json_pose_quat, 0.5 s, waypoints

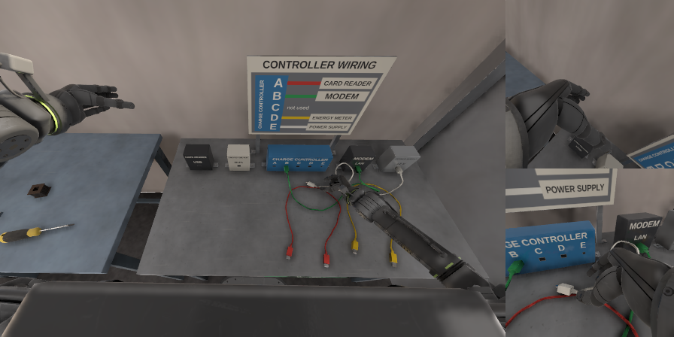R 490 -279 39, 33 59 -74, 87 -49 0, 19, tips 13 17 104, 13 61 105, 6 37 62, -9 34 56, -18 32 50. L 468 293 432, 62 -64 -45, -67 -73 11, 81, tips 13 10 103, 18 -89 104, 3 -89 105, -11 -90 102, -24 -88 86. Base. Camera 124 1 664, 57 1 -82, 2 -100 0
{"right": {"position": [0.490, -0.279, 0.039], "rotation": [0.182, -0.804, -0.471, -0.314], "gripper": 0.019, "thumb": [0.013, 0.017, 0.104], "index": [0.013, 0.061, 0.105], "middle": [0.006, 0.037, 0.062], "ring": [-0.009, 0.034, 0.056], "little": [-0.018, 0.032, 0.050]}, "left": {"position": [0.468, 0.293, 0.432], "rotation": [0.234, 0.803, -0.282, 0.471], "gripper": 0.081, "thumb": [0.013, 0.010, 0.103], "index": [0.018, -0.089, 0.104], "middle": [0.003, -0.089, 0.105], "ring": [-0.011, -0.090, 0.102], "little": [-0.024, -0.088, 0.086]}, "base": [0.000, 0.000, 0.000]}

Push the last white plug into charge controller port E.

{"right": {"position": [0.480, -0.279, 0.040], "rotation": [0.188, -0.796, -0.483, -0.313], "middle": [0.006, 0.036, 0.061], "little": [-0.017, 0.033, 0.049]}, "left": {"position": [0.467, 0.293, 0.432], "rotation": [0.234, 0.802, -0.282, 0.472]}}
